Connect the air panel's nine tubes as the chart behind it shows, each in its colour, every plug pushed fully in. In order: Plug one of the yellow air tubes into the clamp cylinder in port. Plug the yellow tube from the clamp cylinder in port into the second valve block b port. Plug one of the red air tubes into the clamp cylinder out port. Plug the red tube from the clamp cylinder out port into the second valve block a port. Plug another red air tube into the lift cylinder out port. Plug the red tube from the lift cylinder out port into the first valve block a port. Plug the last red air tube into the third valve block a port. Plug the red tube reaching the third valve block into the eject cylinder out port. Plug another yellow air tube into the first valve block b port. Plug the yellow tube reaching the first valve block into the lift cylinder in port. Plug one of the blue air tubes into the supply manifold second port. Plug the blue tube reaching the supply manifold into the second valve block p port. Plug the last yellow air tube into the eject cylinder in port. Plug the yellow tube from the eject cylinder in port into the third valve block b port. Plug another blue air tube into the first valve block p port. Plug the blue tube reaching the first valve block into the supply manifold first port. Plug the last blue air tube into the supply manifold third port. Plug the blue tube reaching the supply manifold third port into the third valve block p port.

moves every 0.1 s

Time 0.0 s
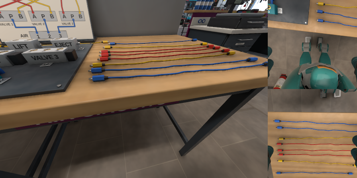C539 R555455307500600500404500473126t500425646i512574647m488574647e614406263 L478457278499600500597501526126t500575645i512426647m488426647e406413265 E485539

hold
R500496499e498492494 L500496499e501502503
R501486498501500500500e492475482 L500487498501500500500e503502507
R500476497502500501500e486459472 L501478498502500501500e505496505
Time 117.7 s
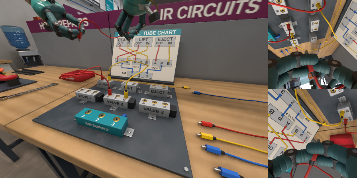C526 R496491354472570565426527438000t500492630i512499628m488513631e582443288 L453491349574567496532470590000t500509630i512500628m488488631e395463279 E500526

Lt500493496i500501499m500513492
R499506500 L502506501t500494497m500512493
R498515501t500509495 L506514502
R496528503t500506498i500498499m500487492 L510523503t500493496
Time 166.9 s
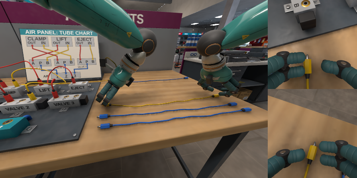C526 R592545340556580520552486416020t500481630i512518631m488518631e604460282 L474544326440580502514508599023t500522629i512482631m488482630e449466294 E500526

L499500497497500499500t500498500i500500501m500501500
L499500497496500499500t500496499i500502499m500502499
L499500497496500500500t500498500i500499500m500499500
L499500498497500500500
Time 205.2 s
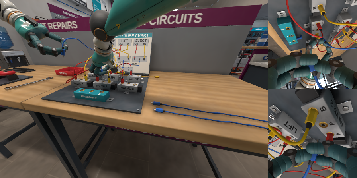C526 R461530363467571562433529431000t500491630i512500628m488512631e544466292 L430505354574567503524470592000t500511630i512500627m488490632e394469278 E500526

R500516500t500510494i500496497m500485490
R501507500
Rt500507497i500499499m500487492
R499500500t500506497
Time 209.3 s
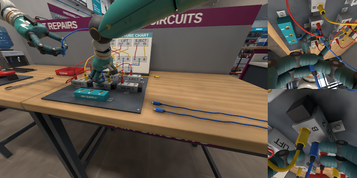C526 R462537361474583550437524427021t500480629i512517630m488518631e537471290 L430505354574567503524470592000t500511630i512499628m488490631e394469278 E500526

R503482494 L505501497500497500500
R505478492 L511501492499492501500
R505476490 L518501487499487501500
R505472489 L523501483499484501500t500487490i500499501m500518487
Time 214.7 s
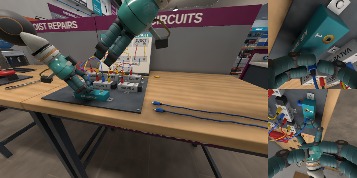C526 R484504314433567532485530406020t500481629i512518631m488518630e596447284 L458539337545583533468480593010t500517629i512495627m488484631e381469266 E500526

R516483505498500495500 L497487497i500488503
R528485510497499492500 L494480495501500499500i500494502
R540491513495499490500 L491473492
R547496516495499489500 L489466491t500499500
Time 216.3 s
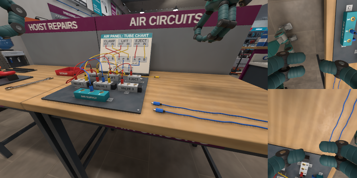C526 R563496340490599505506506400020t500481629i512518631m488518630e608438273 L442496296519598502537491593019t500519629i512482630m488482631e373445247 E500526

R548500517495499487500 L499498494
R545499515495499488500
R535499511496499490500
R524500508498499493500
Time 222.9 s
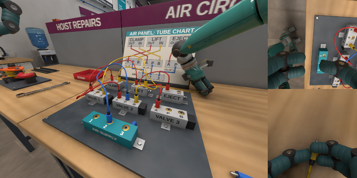C526 R584550347557580484493486401001t500490629i512504628m488513630e575472293 L442496295517598500540493591019t500519629i512482630m488482631e373444248 E500526

R500495500t500515489i500491493m500486492 L508500515500500503500
R500491500500500501500t500512493i500495498m500486494 L514500527500500504500
R499489500500500503500t500507496i500499501m500489495 L519500536500500505500
R498487501502500508500t500505497i500500501m500490496 L521500539500499506500
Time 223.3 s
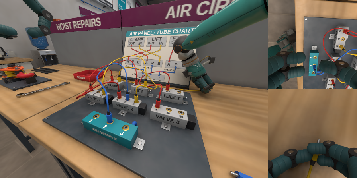C526 R584547347556582484493486401000t500492629i512501627m488513631e577469293 L447496306512599499540496591019t500519629i512482630m488482631e381446261 E500526

R497484503503499514500 L522500540500499507500
R495482503504499518500t500506496m500490495 L522500540501500507500
R494482502504499520500t500505496 L522501540501500506500
R495482502505499521500t500506496 L522501541501500506500e542497529
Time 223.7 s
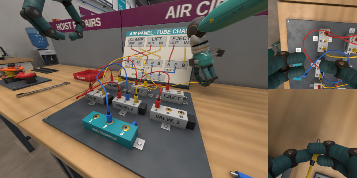C526 R581538349530595491498491400000t500491629i512501627m488513631e589461289 L458496326501600499540500592019t500519629i512482630m488482631e397447277 E500526

R497484502504499519500t500508495i500498499m500489494 L521501541501500506500
R505489498501500510500t500509494i500497498m500487493 L521500540501500506500
R512495494498501501500 L520501537501499506500
R514500493496502496500t500507496i500498500m500489495 L515501530501499505500
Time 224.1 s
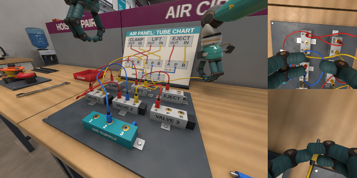C526 R584534348519598491499492400000t500491629i512501627m488513631e598458285 L466496342492600499539504592019t500519629i512482630m488482631e417446288 E500526

R513502493496502493500t500506497i500499500 L510501520501500504500
R508502495 L505500510
R503500498499500498500
Rt500508495i500498499m500488494
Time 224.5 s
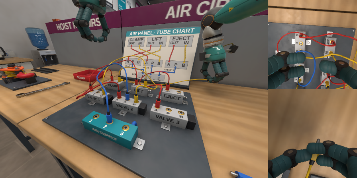C526 R587535346525596488497489401000t500491630i512500628m488513631e597458285 L468496346489599500539504592019t500519629i512482630m488482631e425446290 E500526

Rt500510494i500497498m500487493
Rt500511493i500496498m500486492
Rt500507495i500499499m500489493
Rt500506497m500489494 B500499497
Rt500506496 B501494488
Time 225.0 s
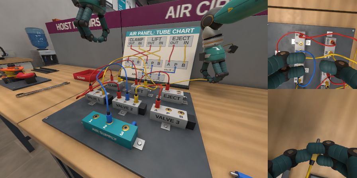C526 R587535346525596488497489401000t500491630i512500628m488513631e597458285 L468496346489599500539504592019t500519629i512482630m488482631e425446290 E500526

B501488476
B502482463
B503477452
B503472442
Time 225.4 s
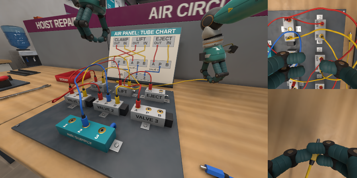C526 R587535346525596488497489401000t500491630i512500628m488513631e597458285 L468496346490599500539504592019t500519629i512482630m488482631e425446290 E500526

B503468435
L501500500 B503466430
B503465428
B503466429
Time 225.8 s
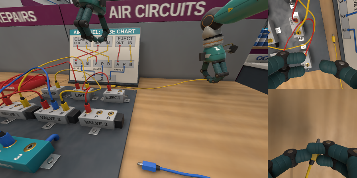C526 R587535346525596488497489401000t500491630i512500628m488513631e597458285 L468496346489599500539504592019t500519629i512482630m488482631e425446290 E500526

B503467431
B502469436
B502472442
B502477451
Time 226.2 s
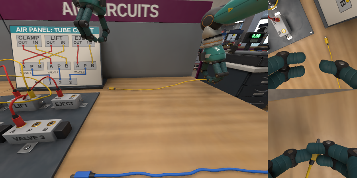C526 R587535346525596488497489401000t500491630i512500628m488513631e597458285 L468496346489599500539504592019t500519629i512482630m488482631e425446290 E500526

B502482462
B502488474
B501494487
hold
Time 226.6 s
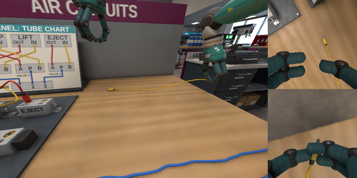C526 R587535346524596488497489401000t500491630i512500628m488513631e597458285 L468496346489599500539504592019t500519629i512482630m488482631e425446290 E500526

Rt500506497m500489493
hold
hold
Rt500508496i500498499m500487492
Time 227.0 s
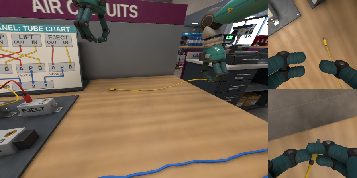C526 R587535346525596488497489401000t500491630i512500628m488512631e597458285 L468496346489599500539504592019t500519629i512482630m488482631e425447290 E500526

Rt500509494i500497498m500486491
Rt500510493i500496497
Rt500511493m500485490
Rt500507496i500499499m500487492
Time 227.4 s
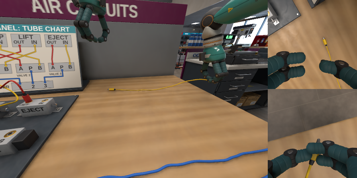C526 R587535346525596488497489401000t500491630i512500628m488513631e597458285 L468496346489599500539504592019t500519629i512482630m488482631e425447290 E500526

Rt500506497m500488493
R497500501 B500499499
R491500503500499500500 B500497496
R484500504500498500500t500508496i500498499m500486492 B501494492
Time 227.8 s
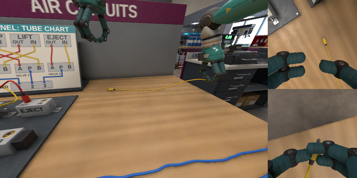C526 R585535347525596488497489401000t500491630i512500628m488512631e596458286 L468496346489599500539504592019t500519629i512482630m488482631e425447290 E500526

R479500506500498500500t500510494i500496497m500485490 B501490488
R475500507500497500500t500511494 B501488485
R472501507500496500500m500484490 B501487483
R471500507500497500500t500507496i500498499m500487492 B501486483
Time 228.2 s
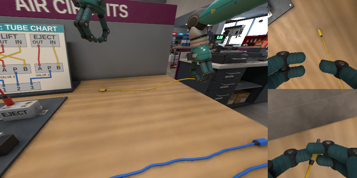C526 R576535349525596489501489401000t500491630i512500628m488512631e590459289 L468496346489599500539504592019t500519629i512482630m488482631e426446290 E500526

R471499507500497500500t500506497i500499499 B501487484
R474499506500497500500 B501489486
R478500504500498500500t500507496i500498499 B501491488
R484500503500498500500t500509495i500497498m500486491 B500493491
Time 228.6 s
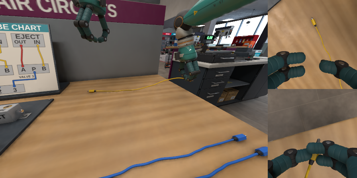C526 R563535352526596490506488401000t500491630i512500628m488512631e579461292 L468496346489599500539504592019t500519629i512482630m488482631e425446290 E500526

R492500501t500511494i500495497m500484490 B500496495
R497499500
Rt500508496i500498499m500486492
Rt500506497i500499499m500487492
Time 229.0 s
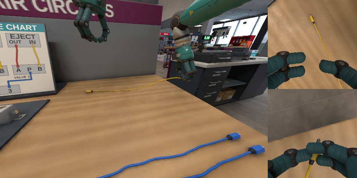C526 R561535352526596491507488401000t500491630i512500628m488512631e578461292 L468496346489599500539504592019t500519629i512482630m488482631e425446290 E500526

hold
hold
Rt500508495i500497498m500486491 L497507501500499503500
Rt500510494i500496497m500485490 L491517502501499506500
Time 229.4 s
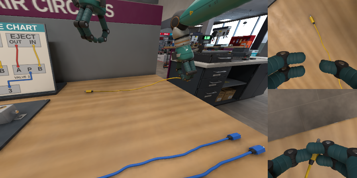C526 R561535352526596491507488401000t500491631i512500628m488512631e578461292 L467497346488599500539505592019t500519629i512482630m488482631e425447290 E500526

Rt500511493m500484489 L486528504501498510500
Rt500508496i500498498m500486491 L482535505502497513500
Rt500506497i500499499m500487492 L481539505502497515500
L479541506502497515500
